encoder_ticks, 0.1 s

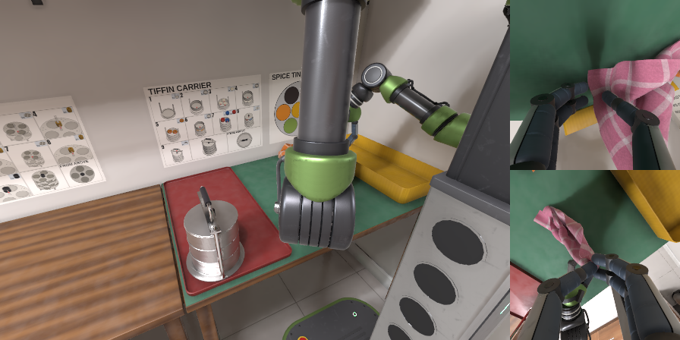R joints -11 -18 132 24 -82 144, 371 -120 211, 0 0 -100, -64 -77 0, 0, tips 0 -5 141, 12 4 144, -12 3 143. L joints -35 -23 88 159 -11 59, 341 -49 36, 22 -70 -68, 91 -12 41, 19, tips 0 19 146, 12 -18 147, -12 -17 147. Torso joints 738. Base. Camera -228 466 570, 80 -33 -50, -40 -92 -4
1926,1845,3545,2325,1119,3687,0,0,-5,141,12,4,144,-12,3,143,1647,1788,3045,3852,1924,2718,19,0,19,146,12,-18,147,-12,-17,147,738,0,0,2048

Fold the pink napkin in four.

1926,1845,3545,2325,1119,3687,0,0,6,136,12,-6,139,-12,-5,139,1652,1797,3038,3825,1926,2744,9,0,13,146,12,-13,147,-12,-11,147,738,0,0,2048
